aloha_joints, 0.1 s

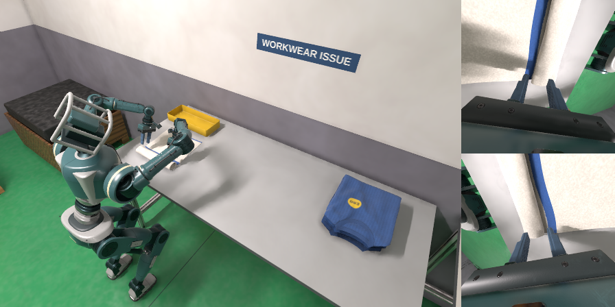R joints 110 20 -119 80 133 -90 -41, 436 -101 862, -44 0 -90, 90 -1 -44, 36. L joints 112 28 -120 86 129 -90 -43, 433 152 860, -41 0 -91, -91 -1 41, 37. Torso joints 259. Base. Camera -340 -1067 1923, 62 43 -66, 58 -82 0
[1.949, 0.491, -2.091, 1.495, 2.259, -1.565, -0.751, 0.33, 1.923, 0.344, -2.070, 1.393, 2.328, -1.574, -0.711, 0.33, 0.259, 0.000, 0.000, 0.000]

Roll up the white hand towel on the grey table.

[2.018, 0.544, -2.098, 1.633, 2.182, -1.458, -0.679, 0.36, 1.988, 0.394, -2.069, 1.535, 2.251, -1.468, -0.637, 0.37, 0.258, 0.000, 0.000, 0.000]
